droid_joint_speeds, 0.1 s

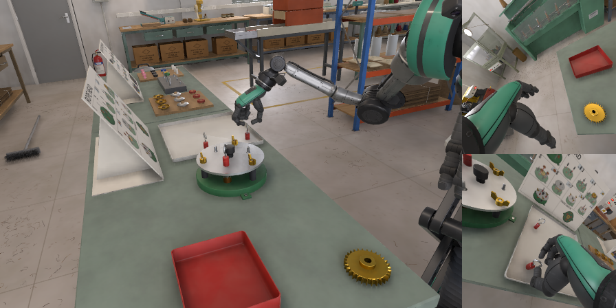R joints -16 27 71 103 49 -81 -20, 226 -675 53, 1 0 -100, 86 -51 1, 9, tips 17 30 106, 18 64 108, 6 44 76, -10 41 66, -21 39 60. L joints 105 29 -78 115 65 -98 82, 461 0 263, 0 0 -100, -100 0 0, 96, tips 15 12 123, 21 -106 124, 4 -106 125, -13 -107 122, -28 -104 102. Torso joints 234. Camera 891 87 468, -54 -71 -46, -77 63 -6

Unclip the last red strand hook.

[0.10, 0.16, -0.17, 0.29, -0.19, -0.28, 0.60, 0.90, 0.000, 0.000, 0.000, 0.000, 0.000, 0.000, 0.000, 0.000, 0.000, 0.000, 0.000, 0.000, 0.000, 0.000, 0.000, 0.00, -0.01, -0.01, -0.02, 0.00, 0.01, -0.01, 0.00, 0.000, 0.000, 0.000, 0.000, 0.000, 0.000, 0.000, 0.000, 0.000, 0.000, 0.000, 0.000, 0.000, 0.000, 0.000, 0.000]
